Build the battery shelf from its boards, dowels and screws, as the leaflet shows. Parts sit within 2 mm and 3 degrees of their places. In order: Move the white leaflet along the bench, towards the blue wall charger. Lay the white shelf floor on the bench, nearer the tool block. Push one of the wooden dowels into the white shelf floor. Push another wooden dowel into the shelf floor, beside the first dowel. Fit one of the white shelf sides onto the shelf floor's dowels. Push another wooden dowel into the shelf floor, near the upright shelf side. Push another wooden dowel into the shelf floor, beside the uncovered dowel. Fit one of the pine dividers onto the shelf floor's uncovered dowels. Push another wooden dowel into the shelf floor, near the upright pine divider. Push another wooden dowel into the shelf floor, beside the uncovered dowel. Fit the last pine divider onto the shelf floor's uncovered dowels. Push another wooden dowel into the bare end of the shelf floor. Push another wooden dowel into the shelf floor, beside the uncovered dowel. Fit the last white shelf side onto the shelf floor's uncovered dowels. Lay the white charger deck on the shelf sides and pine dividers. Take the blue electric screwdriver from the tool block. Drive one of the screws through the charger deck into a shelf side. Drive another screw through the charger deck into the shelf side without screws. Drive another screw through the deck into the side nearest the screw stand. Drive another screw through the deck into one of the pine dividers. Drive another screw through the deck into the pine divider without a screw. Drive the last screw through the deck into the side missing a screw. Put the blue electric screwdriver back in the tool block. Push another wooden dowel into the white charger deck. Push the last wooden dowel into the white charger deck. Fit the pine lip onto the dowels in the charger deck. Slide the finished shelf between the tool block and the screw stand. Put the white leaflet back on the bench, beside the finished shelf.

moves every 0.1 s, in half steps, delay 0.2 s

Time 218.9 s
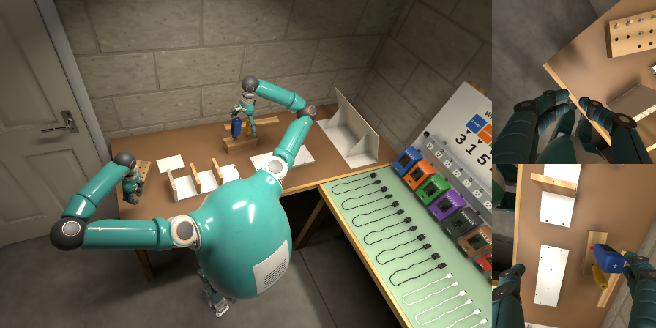C550 R530739512500600500439500580126t500419642i512580643m488580643e599708507 L419765417500600500534500594013t500516645i512485647m488486646e400702345

R424512489501526499500
R405514488501544499500
R401522486501554499500
R404530486503556497500
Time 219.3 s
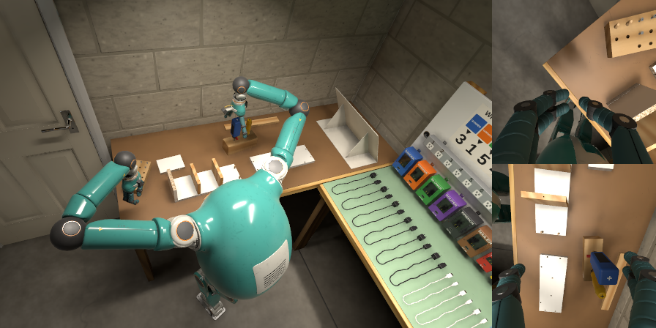C550 R515741510501600500456500590126t500419642i512580643m488580643e585707512 L419765417500600500534500594013t500516645i512485647m488486646e400701345

R407540486503556497500e412496514
R408548488501558499500e415498509
R412550489501558499500
R412552489501558499500
